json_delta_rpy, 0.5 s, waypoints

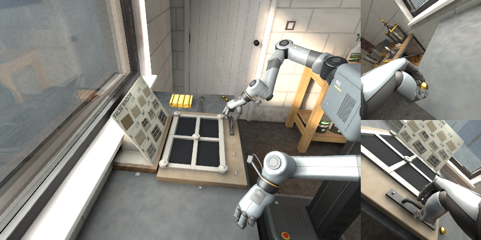R 551 -144 49, 1 0 -100, 100 5 1, 24, tips 17 26 123, 25 67 124, 6 67 124, -13 40 66. L 552 458 56, 0 0 -100, -64 -77 0, 18, tips 17 -28 124, 25 -63 125, 6 -61 125, -14 -43 56. Base. Camera 704 862 718, 12 -81 -57, -99 -13 -1

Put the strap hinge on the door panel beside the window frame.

{"right": {"position": {"x": 19.1, "y": -26.4, "z": 29.5}, "thumb": {"thumb_x": 0.1, "thumb_y": -0.2, "thumb_z": 0.0}, "index": {"index_x": 0.0, "index_y": 0.4, "index_z": 0.0}, "middle": {"middle_x": 0.0, "middle_y": -0.3, "middle_z": 0.0}, "ring": {"ring_x": 0.0, "ring_y": 0.0, "ring_z": 0.4}}, "left": {"position": {"x": -0.2, "y": -0.1, "z": 0.3}, "grip": 0.03, "thumb": {"thumb_x": 1.7, "thumb_y": -9.0, "thumb_z": -2.2}, "index": {"index_x": -1.0, "index_y": 7.3, "index_z": -2.1}, "middle": {"middle_x": 0.0, "middle_y": 1.8, "middle_z": -0.7}, "ring": {"ring_x": 0.2, "ring_y": 0.4, "ring_z": 0.4}}, "base": {"forward": 0.1, "left": 0.0, "turn_left": 0.0}}
